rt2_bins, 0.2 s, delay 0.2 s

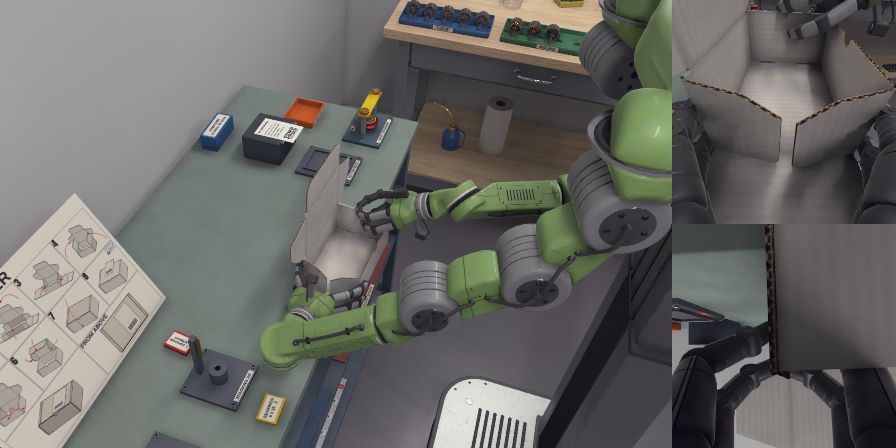R 511 -108 928, 88 -4 -48, 5 100 0, 4, tips 19 -12 143, 18 8 143, -18 4 141, -18 -11 143. L 526 73 882, -5 -96 -29, -100 6 0, 126, tips 18 76 145, 18 -73 147, -18 -73 147, -18 76 145. Base. Camera 252 901 1921, 22 -68 -70, -95 -33 2

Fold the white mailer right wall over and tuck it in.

0 128 128 128 128 128 128 217 128 126 129 128 130 129 128 128 128 128 129 128 128 128 128 128 128 128 0 128 129 127 128 127 128 128 127 127 128 130 127 128 128 128
